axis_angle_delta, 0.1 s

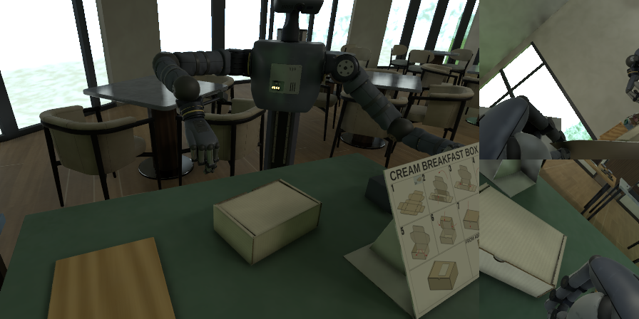R 669 -154 934, 0 0 -100, 75 66 0, 0, tips 15 41 124, 24 50 125, 6 50 125, -10 41 60, -22 40 55. L 510 465 936, 54 -74 -41, -24 33 -91, 0, tips 15 -43 123, 19 -52 126, 6 -45 62, -10 -43 56, -22 -42 51. Base. Camera 1351 63 1311, -88 -17 -44, -21 98 3

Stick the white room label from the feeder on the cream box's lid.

right position: 0.0 0.0 0.0; thumb: 0.0 0.3 -0.1; index: -0.1 -0.2 -0.1; middle: 0.0 -0.1 0.0; ring: 0.0 0.1 -0.1; little: 0.0 0.0 0.0
left position: -0.1 -0.1 0.0; thumb: 0.4 -1.4 -0.5; index: 0.1 1.7 -0.8; middle: 0.0 0.0 0.1; ring: 0.0 0.0 0.0; little: 0.0 0.0 0.0
base: 0.0 0.0 0.0
